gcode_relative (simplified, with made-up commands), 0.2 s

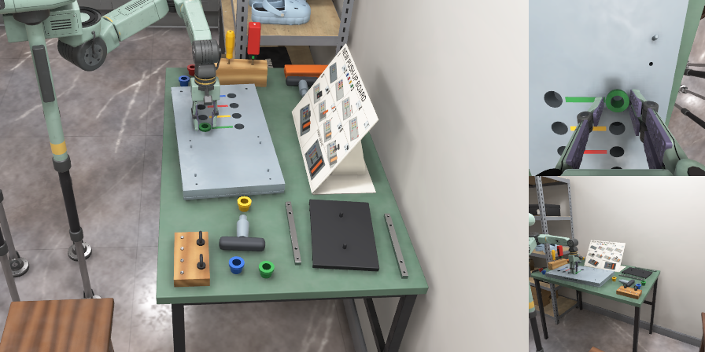R 546 -224 65, 0 1 -100, -98 18 0, 42. Base. Camera 90 -1765 1197, 31 70 -64, 93 -35 6

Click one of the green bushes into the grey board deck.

G91 G1 X0.1 Y-0.3 Z2.1 A0.0 B0.0 C0.0 S54.5
